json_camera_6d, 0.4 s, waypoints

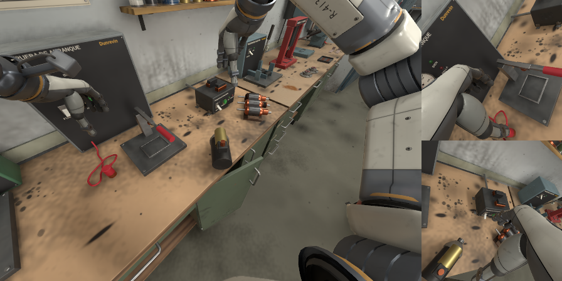R 44 -183 382, 0 68 74, -22 -72 66, 96, tips 15 -12 123, 21 106 124, 4 106 125, -13 107 122, -28 104 102. L -302 -58 382, 2 63 78, 16 77 -62, 75, tips 15 -2 125, 21 -91 125, 4 -93 125, -12 -93 122, -28 -96 107. Camera 1372, 0 -68 -74
{"right": {"position": [0.044, -0.183, 0.382], "rotation": [-0.975, 0.165, -0.152, -0.224, -0.718, 0.659], "gripper": 0.096, "thumb": [0.015, -0.012, 0.123], "index": [0.021, 0.106, 0.124], "middle": [0.004, 0.106, 0.125], "ring": [-0.013, 0.107, 0.122], "little": [-0.028, 0.104, 0.102]}, "left": {"position": [-0.302, -0.058, 0.382], "rotation": [0.988, -0.133, 0.083, 0.155, 0.768, -0.621], "gripper": 0.075, "thumb": [0.015, -0.002, 0.125], "index": [0.021, -0.091, 0.125], "middle": [0.004, -0.093, 0.125], "ring": [-0.012, -0.093, 0.122], "little": [-0.028, -0.096, 0.107]}}

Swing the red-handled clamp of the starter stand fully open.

{"right": {"position": [0.044, -0.183, 0.382], "rotation": [-0.975, 0.165, -0.152, -0.224, -0.718, 0.659], "gripper": 0.096, "thumb": [0.015, -0.012, 0.123], "index": [0.021, 0.106, 0.124], "middle": [0.004, 0.106, 0.125], "ring": [-0.013, 0.107, 0.122], "little": [-0.028, 0.104, 0.102]}, "left": {"position": [-0.276, -0.048, 0.393], "rotation": [0.994, -0.016, -0.108, -0.037, 0.880, -0.473], "gripper": 0.054, "thumb": [0.015, -0.012, 0.124], "index": [0.021, -0.080, 0.125], "middle": [0.004, -0.082, 0.125], "ring": [-0.012, -0.081, 0.122], "little": [-0.028, -0.085, 0.109]}}
